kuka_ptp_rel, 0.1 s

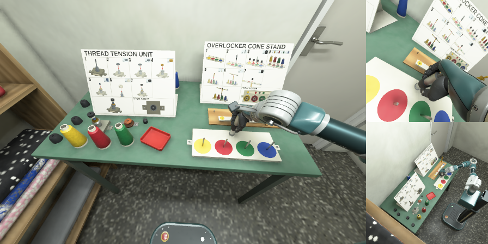R joints 79 70 -79 128 -123 71 -115, 487 -198 72, -1 7 -100, 100 -3 -1, 20, tips 14 25 124, 24 61 125, 6 58 125, -10 43 56, -22 42 51. Torso joints 554. Base. Head 3 49. Camera 130 0 492, 66 4 -75, 5 -100 0

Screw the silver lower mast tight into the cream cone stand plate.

PTP_REL {A1 -0.09, A2 -3.91, A3 0.12, A4 -0.01, A5 -1.66, A6 10.01, A7 12.62}
GRIP(5.1)
SET_thumb({thumb_x 1.6, thumb_y 0.1, thumb_z -0.2})
